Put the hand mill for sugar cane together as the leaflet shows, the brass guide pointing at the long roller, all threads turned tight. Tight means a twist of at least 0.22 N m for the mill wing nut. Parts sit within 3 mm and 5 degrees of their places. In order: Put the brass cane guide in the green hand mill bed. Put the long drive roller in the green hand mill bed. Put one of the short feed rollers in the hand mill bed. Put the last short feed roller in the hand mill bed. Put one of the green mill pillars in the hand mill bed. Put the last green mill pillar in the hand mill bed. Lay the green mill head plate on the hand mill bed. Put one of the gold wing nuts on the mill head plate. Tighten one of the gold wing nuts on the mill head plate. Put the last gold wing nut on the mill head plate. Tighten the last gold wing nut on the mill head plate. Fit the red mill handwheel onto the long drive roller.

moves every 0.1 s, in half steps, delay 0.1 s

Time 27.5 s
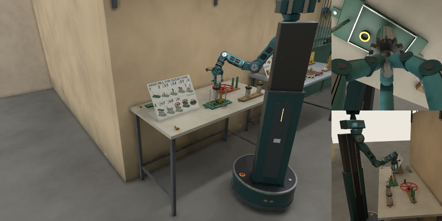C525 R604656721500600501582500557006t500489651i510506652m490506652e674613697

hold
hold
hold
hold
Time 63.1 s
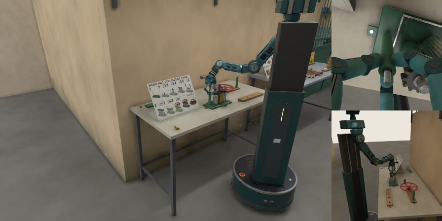C525 R587670701500600500594500534014t500485651i514508651m487507651e667612688

Rt501519489i472485479m526491483
R498502501t501519489i471485479m526491483
Rt501519489i471485479m526491483
Rt501519489i472485480m526491484
R498502501t501519489i472486480m526491483
R498504501t501519489i472485480m526491484
R498506501t501519489i472485480m526491484
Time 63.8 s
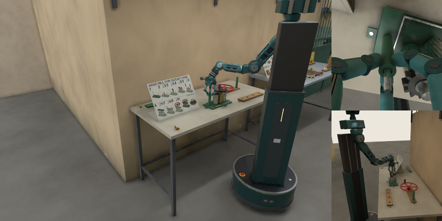C525 R587671701499600500594501534014t500485651i514508651m487507651e667612688

Rt501519489i472486480m526491483
Rt501519490i472486481m526491484
Rt501519490i472486481m526491484
Rt501519490i472486481m526492484
Rt501514493i478489487m520492489
R498504501t500505498i492496497m507498497
R498502501t500499500i501500500m499500500
hold
Rt500498500i501501500m499500500
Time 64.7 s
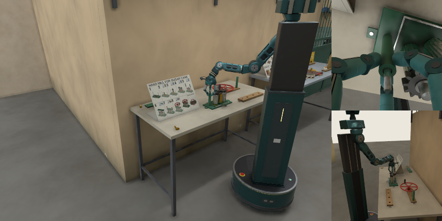C525 R587671701499600500594501534018t500483651i516509651m485508652e667612688

Rt500498500i501501500m499501500
Rt500495500i504502500m495503500
Rt500494500i505503500m494504500
Rt500495501i504502501
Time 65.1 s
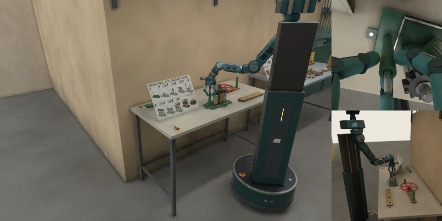C525 R587672701499600500594501534025t500479651i518511651m482510652e667612688

R502498499t500497501
Ri501501501m499501501
R502500499
Rt500499500
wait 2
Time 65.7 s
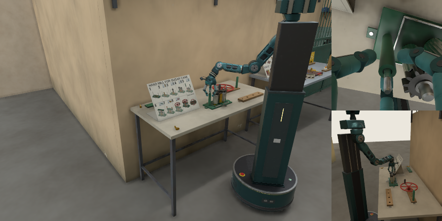C525 R587672701499600500594501534034t500475652i522512653m478513653e668612688

R500478500t500497500i503502500m498501500
R500458500
R500448500m498501500
R503448501
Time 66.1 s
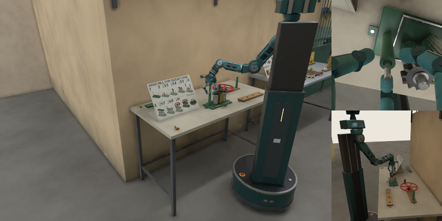C525 R587666701499600500594501534039t500472652i524514653m476514653e668612688

R507446508499502498500
R515446519501506502500
R540456549506516519500
R567470577509526538500
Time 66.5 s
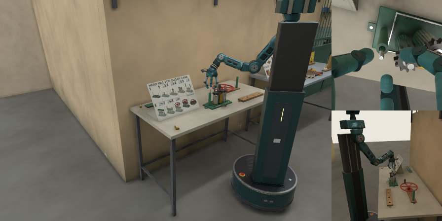C525 R589654704496600501595503531040t500472652i525514653m476514653e668612689

R581480590514532551500
R585484593519536556500
R585490593524536556500
R580492593527534554500
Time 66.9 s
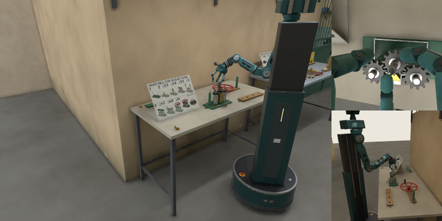C525 R605649724462591517592537510040t500472652i525514653m476514653e694623685

R569496581527530545500
R558500569525526537500
R554502566523526533500
R566504580520530528500
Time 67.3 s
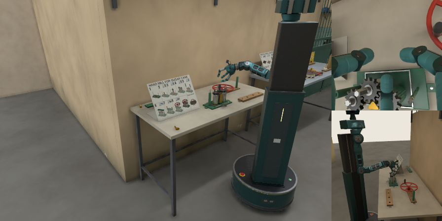C525 R619648741441570541577564502040t500472652i525514653m476514653e713625673

R579506594516536521500
R583508603507538512500
R581508602499536503500
R564506584490528494500
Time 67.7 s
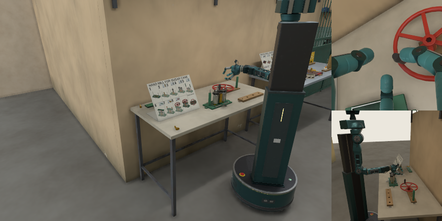C525 R636648762446558561566574488040t500472652i525514653m476514653e715625669

R547506565480522488500
R541506558474520487500
R544506560470522482500
R558512578459526479500
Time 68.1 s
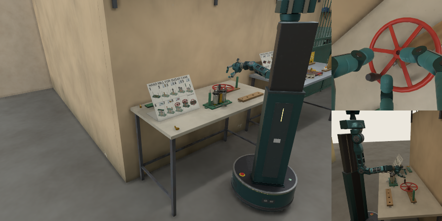C525 R647650777461571559569565467040t500472652i525514653m476514653e711625676

R571516596448532476500
R576520602442536477500
R573522599443536479500
R566522587449532482500
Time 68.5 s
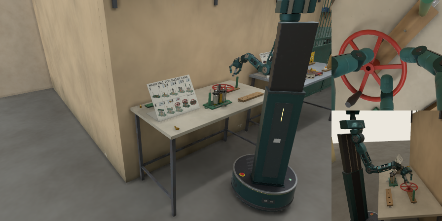C525 R662655796485593533565534432040t500472652i525514653m476514653e703621700

R557518576456528486500
R552526565465524490500
R545540557476520493500
R532552542486514496500
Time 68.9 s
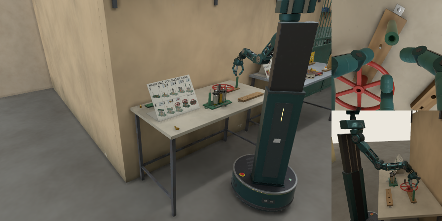C525 R675661811498600503551504414040t500472652i525514653m476514653e699606727

R515556519
R502548504
R498526496
hold
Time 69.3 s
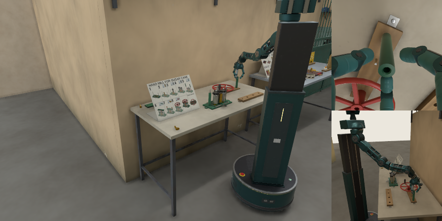C525 R678671815500600499547499412040t500472652i525514653m476514653e699597737

hold
hold
hold
hold
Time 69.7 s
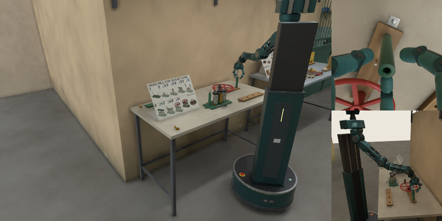C525 R678671815500600500547500412040t500472652i525514653m476514653e699597737

R498502501
hold
R498500501
hold
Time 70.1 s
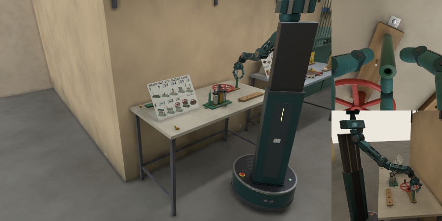C525 R677671815500600500547500412040t500472652i525514653m476514653e699597737

hold
Rt500502500i498499500m503499500
Rt500507500i493496500m507496500
Rt500512500i489494500m511494500
Rt500505500i496498499m503498499
Rt500508496i488493494m512493494
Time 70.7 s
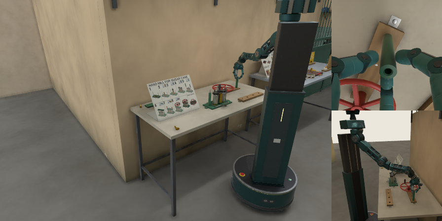C525 R677671815500600500547500412023t500481652i517510653m483510653e699597737

Rt500503500i496498500m503498500
Rt500506498i493496497m508496497
Rt500514494i483490490m518490490
R500500500t500521488i473484480m527484480
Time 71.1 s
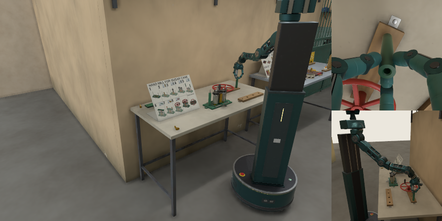C525 R677671815500600500547500412017t500483652i515508652m486508652e699597737

R500492500i474485481
R500480500i475486482
R500472500
R500468500
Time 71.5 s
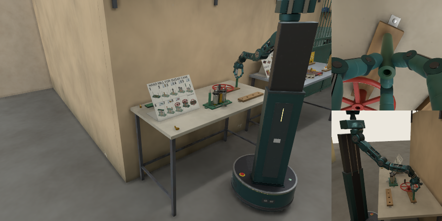C525 R677669816500600500547500412015t500485651i513508651m486508652e699598737

R500468500
R500468500
R500478500
hold
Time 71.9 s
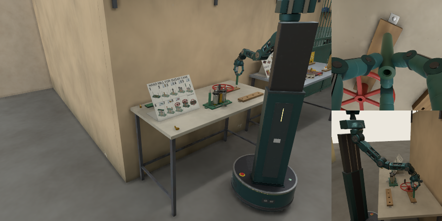C525 R677662816500600500547500412014t500485651i513508651m486508652e699599735

hold
R486480474500494500500
R469458447500484500500
R457448425499478498500
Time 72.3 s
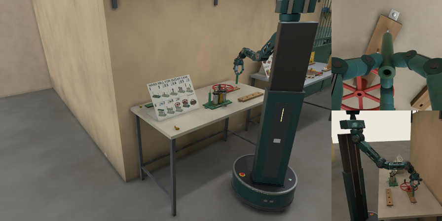C525 R675659812500600500550500414014t500485651i513508651m486508652e699601733

R452446417497474499500
R449448411497470499500
R448450412497470499500i475487483m527484480
R447452411496470502500
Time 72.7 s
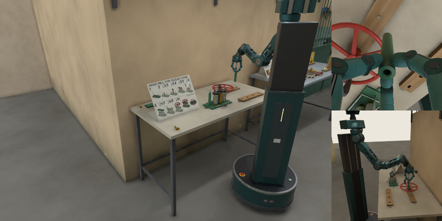C525 R665648794500600500566500425014t500485651i513508651m486508652e697609722

R446456409496470502500
R447460408496470500500i475487483
R446464406497470499500i475487483
R444468405497470499500i475487483
